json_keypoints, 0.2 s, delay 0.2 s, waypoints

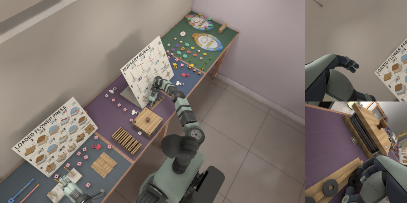R 502 -430 0, 0 0 -100, -20 98 0, 19, tips 13 18 91, 14 61 91, 5 37 63, -8 33 55. L 421 369 386, 71 0 -71, -71 -1 -71, 63, tips 12 -1 105, 20 -77 105, 5 -77 106, -8 -34 55. Base. Camera 31 314 1407, 29 -45 -84, -80 -59 4
{"right": {"points": [502.6, -430.3, 119.6, 506.2, -448.9, -0.5, 498.6, -411.0, -0.4], "thumb": [13.4, 17.6, 90.7], "index": [13.7, 61.2, 91.3], "middle": [5.5, 36.6, 62.6], "ring": [-8.2, 33.5, 55.1]}, "left": {"points": [335.8, 368.6, 471.0, 391.5, 368.4, 356.9, 450.1, 369.0, 415.7], "thumb": [12.3, -1.5, 104.6], "index": [19.9, -77.0, 105.5], "middle": [5.4, -77.2, 105.6], "ring": [-8.1, -33.5, 55.4]}, "base": [0.0, 0.0, 0.000]}

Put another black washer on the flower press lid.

{"right": {"points": [501.3, -430.7, 117.9, 504.7, -444.7, -2.2, 499.0, -415.8, -2.1], "thumb": [14.4, 22.4, 90.7], "index": [14.4, 52.1, 91.8], "middle": [5.4, 36.2, 61.1], "ring": [-8.3, 34.1, 54.6]}, "left": {"points": [336.4, 368.7, 471.0, 391.2, 368.8, 356.3, 450.9, 368.6, 415.6], "thumb": [12.5, -1.3, 104.6], "index": [19.9, -76.5, 105.4], "middle": [5.4, -77.4, 105.6], "ring": [-8.1, -33.5, 55.5]}, "base": [-0.4, -0.4, 0.000]}
